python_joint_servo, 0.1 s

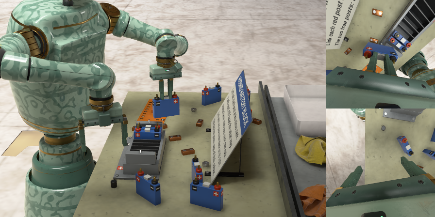R joints 123 64 -120 112 -112 92 -117, 461 -334 208, -1 1 -100, 72 70 0, 110. L joints 72 34 -63 121 129 -142 -90, 417 136 194, 0 0 -100, -69 -72 0, 20. Torso joints 259. Base. Camera 1271 -1441 875, -45 81 -38, 88 48 -2
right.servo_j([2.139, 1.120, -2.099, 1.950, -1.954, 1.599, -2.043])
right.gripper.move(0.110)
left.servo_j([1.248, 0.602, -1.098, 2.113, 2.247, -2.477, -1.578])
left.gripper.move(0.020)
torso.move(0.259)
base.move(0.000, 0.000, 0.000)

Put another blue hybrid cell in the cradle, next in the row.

right.servo_j([2.138, 1.121, -2.099, 1.951, -1.954, 1.598, -2.043])
left.servo_j([1.354, 0.415, -1.197, 2.052, 2.266, -2.450, -1.663])
left.gripper.move(0.000)
